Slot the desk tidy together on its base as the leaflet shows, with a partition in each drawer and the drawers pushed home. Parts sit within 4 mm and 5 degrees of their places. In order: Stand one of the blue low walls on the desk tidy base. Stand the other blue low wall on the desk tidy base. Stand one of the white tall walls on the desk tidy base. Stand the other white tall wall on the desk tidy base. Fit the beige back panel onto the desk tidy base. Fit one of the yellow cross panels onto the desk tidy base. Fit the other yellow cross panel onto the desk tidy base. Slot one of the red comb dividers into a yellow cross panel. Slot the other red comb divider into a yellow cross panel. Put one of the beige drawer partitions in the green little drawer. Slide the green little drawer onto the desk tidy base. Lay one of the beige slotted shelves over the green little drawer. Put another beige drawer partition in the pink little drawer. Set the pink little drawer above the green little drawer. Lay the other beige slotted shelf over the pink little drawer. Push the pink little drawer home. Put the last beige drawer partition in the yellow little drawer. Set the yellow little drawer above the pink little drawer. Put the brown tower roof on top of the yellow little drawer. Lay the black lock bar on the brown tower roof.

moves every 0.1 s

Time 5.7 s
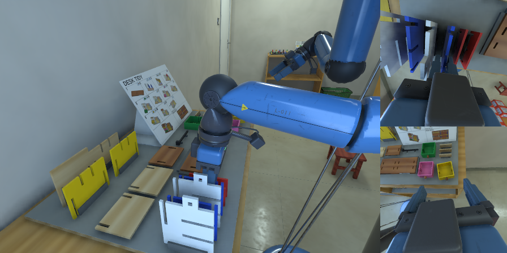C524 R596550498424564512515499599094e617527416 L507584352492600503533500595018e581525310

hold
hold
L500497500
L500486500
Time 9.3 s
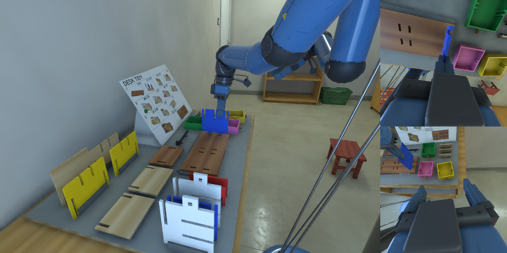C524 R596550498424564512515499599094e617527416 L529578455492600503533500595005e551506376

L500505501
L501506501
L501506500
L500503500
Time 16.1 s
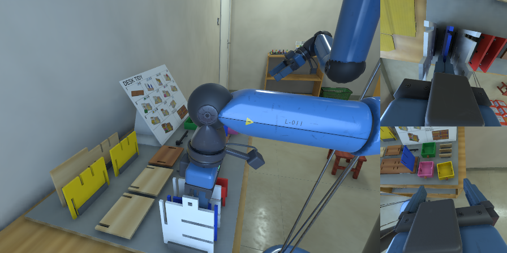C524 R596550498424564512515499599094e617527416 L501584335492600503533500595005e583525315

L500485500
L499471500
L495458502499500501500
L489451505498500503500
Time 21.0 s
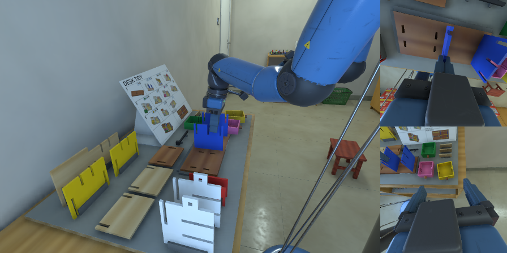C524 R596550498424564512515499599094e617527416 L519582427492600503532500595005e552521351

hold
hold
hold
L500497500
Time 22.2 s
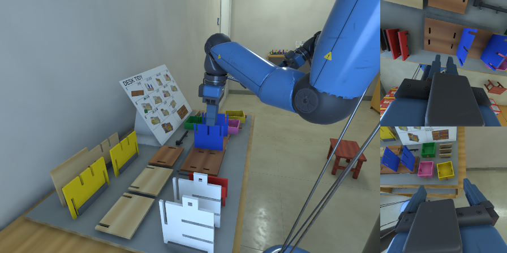C524 R596550498424564512515499599094e617527416 L514567408492600503533500594018e555525337

L489487448497500501500
L489488449497501502500
L489492448
L490496447499500501500
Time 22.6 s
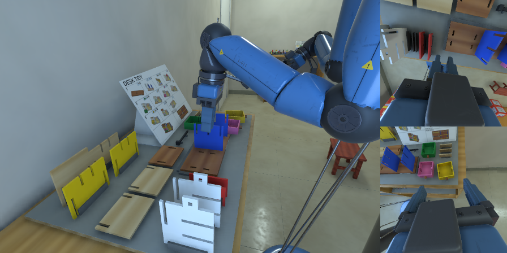C524 R596550498424564512515499599094e617527416 L509561385491600500534503594018e561527324

L491499447500499501500
L492500447501499500500
L492502447
L492504448501500499500
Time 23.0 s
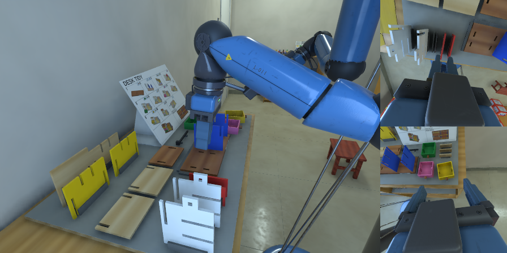C524 R596550498424564512515499599094e617527416 L504561362491600502533501594018e571527315

L493506454
L494508462
L496508477500500500500
L498507491
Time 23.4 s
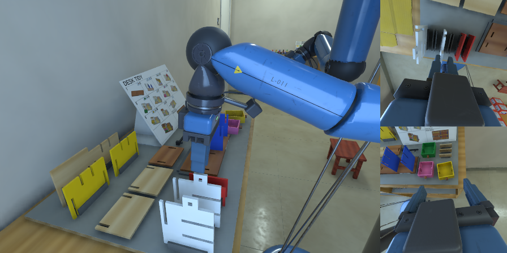C524 R596550498424564512515499599094e617527416 L501564346492600504533499594018e577526314

hold
hold
L500500499
hold
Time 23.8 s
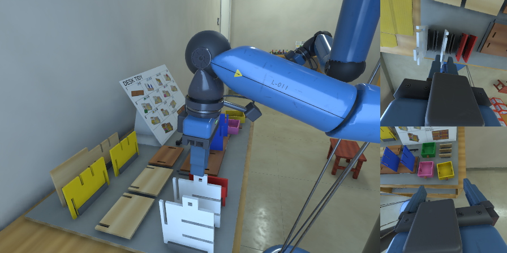C524 R596550498425564512515499599094e617527416 L501565345492600503533500594018e578526314

L500502500
L500511500
L500522500
L500529500
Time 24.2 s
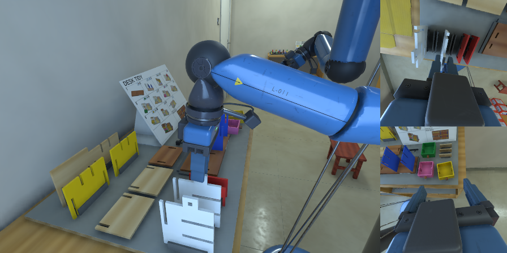C524 R596550498424564512515499599094e617527416 L501570345492600503533500594018e579526314

L500531500
L500526499
L500519499
L501510500
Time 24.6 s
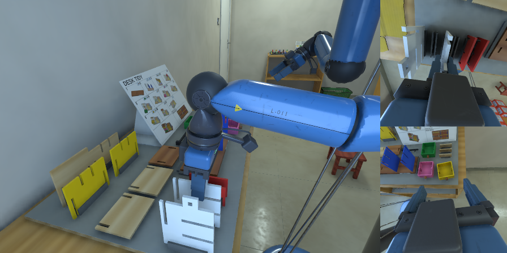C524 R596550498425564512515499599094e617527416 L501581345492600503533500594018e580526314

hold
hold
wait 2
L500500500500500500482
hold
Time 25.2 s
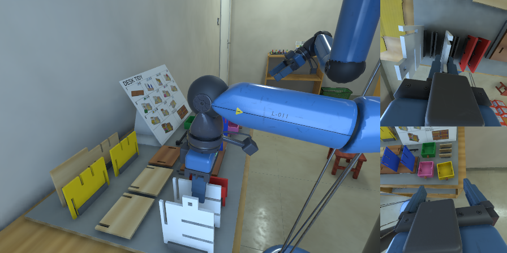C524 R596550498424564512515499599094e617527416 L501583345492600503533500594018e580526313

hold
hold
hold
hold
L500497500
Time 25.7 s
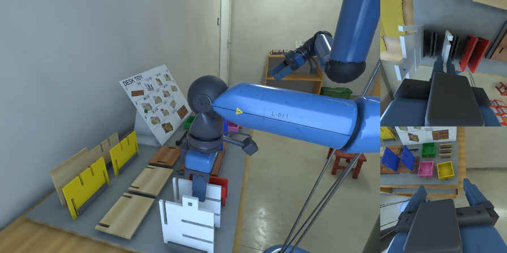C524 R596550498424564512515499599094e617527416 L501583345492600503533500594010e580526313

L500487500
L500476503
L501471515499500500500
L504470528498501499500
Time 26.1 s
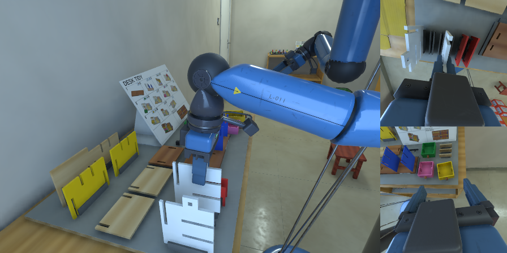C524 R596550498424564512515499599094e617527416 L502572349492600502533501594010e578526313

L504471539
L504474546500501499500
L504484551500500498500
L504496554501499498500
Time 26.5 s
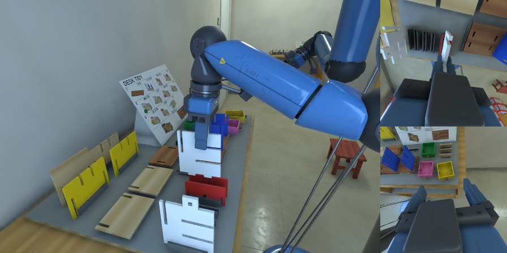C524 R596550498425564512516499599094e617527416 L504563370493600501533502594010e567527317

L505506555
L506512554502499500500
L507515553
L508516554
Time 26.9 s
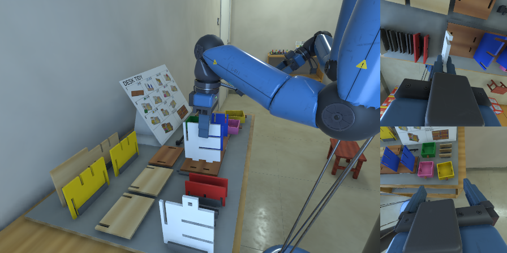C524 R596550498425564512516499599094e617527416 L508569394494600502532501595010e558527328

L508516554501500501500
L509515552
L509514548
L508513542
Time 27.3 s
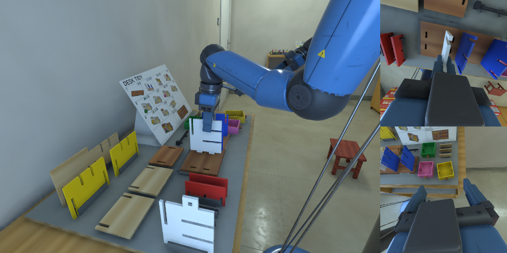C524 R596550498425564512516499599094e617527416 L513575416493600502532501595010e553524342

L505509526501500501500
L502504511
L500502503
L500501501
